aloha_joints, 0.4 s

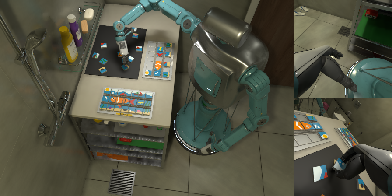R joints 47 90 -56 89 129 -60 -83, 400 -473 865, 1 0 -100, 42 91 0, 36, tips 15 21 124, 21 72 125, 4 72 125. L joints -8 18 -16 67 52 -36 1, 213 190 472, -42 -51 -75, -87 -3 50, 96, tips 15 12 123, 21 -106 124, 4 -106 125. Torso joints 263. Base. Camera 954 572 2219, -31 -44 -84, -82 57 0
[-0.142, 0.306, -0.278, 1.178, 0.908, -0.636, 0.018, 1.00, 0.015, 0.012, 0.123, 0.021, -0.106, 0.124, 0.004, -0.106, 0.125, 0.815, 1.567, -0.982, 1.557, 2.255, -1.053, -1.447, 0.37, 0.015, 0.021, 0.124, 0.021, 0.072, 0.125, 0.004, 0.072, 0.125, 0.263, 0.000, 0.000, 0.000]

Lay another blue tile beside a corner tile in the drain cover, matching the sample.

[-0.142, 0.306, -0.278, 1.178, 0.908, -0.636, 0.018, 1.00, 0.015, 0.012, 0.123, 0.021, -0.106, 0.124, 0.004, -0.106, 0.125, 0.815, 1.551, -0.967, 1.634, 2.217, -1.210, -1.614, 0.22, 0.016, 0.031, 0.123, 0.020, 0.065, 0.124, 0.004, 0.068, 0.124, 0.263, 0.000, 0.000, 0.000]
